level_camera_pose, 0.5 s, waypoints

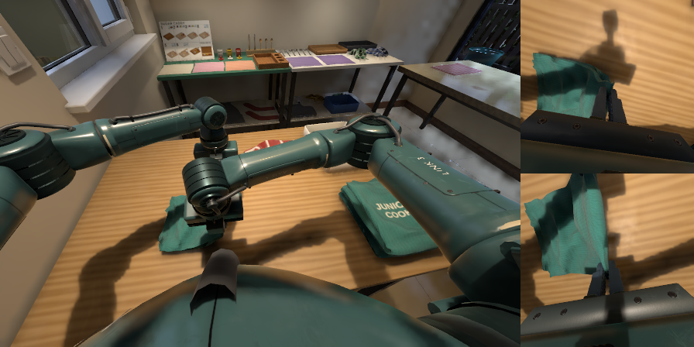R -99 419 231, -8 98 20, 99 4 17, 8. L -118 420 379, -2 100 -7, 99 3 16, 6. Base. Head -10 46. Camera 1312, 0 72 69, 100 0 0
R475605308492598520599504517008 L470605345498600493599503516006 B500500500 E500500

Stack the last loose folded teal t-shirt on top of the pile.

R467563309512596525595482524006 L458563345521598499595480526005
